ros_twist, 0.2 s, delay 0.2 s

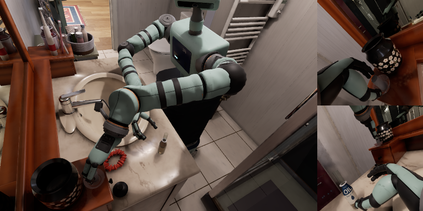R 443 324 75, -39 84 -37, 91 42 0, 58, tips 13 4 105, 20 74 105, 5 75 105. L 661 444 171, 21 7 -98, -67 -72 -20, 36, tips 12 -15 104, 20 -63 105, 6 -64 105. Camera 651 661 632, -40 -58 -71, -89 44 14

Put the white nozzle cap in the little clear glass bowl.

right_twist: {linear: {x: 0.000, y: 0.000, z: 0.000}, angular: {x: 0.00, y: 0.00, z: 0.00}}
right_gripper: {position: 0.058}
right_thumb: {thumb_x: 0.000, thumb_y: 0.000, thumb_z: 0.000}
right_index: {index_x: 0.000, index_y: 0.000, index_z: 0.000}
right_middle: {middle_x: 0.000, middle_y: 0.000, middle_z: 0.000}
left_twist: {linear: {x: -0.023, y: -0.010, z: 0.103}, angular: {x: 0.00, y: 0.00, z: 0.00}}
left_gripper: {position: 0.036}
left_thumb: {thumb_x: 0.000, thumb_y: 0.000, thumb_z: 0.000}
left_index: {index_x: 0.000, index_y: 0.000, index_z: 0.000}
left_middle: {middle_x: 0.000, middle_y: 0.000, middle_z: 0.000}
